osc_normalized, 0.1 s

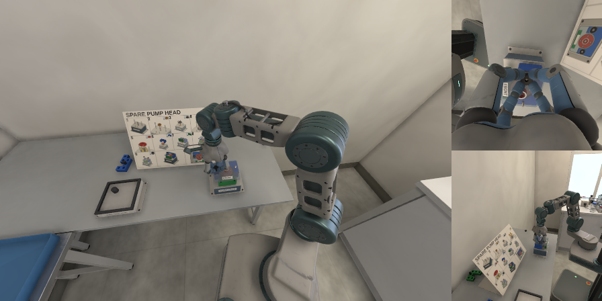R 379 298 1000, 0 0 -100, 95 -32 0, 18, tips 0 -18 156, 18 0 157, 0 19 156, -19 0 157. Base. Head 12 49. Camera 17 179 1540, 65 13 -75, 20 -98 0

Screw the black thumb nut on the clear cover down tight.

[0.000, 0.000, 0.000, 0.000, 0.000, 0.000, 0.95, 0.000, -0.079, 0.042, 0.132, 0.000, 0.081, 0.000, 0.120, 0.071, -0.124, 0.000, 0.078, 0.000, 0.000, 0.000, 0.000, 0.000]
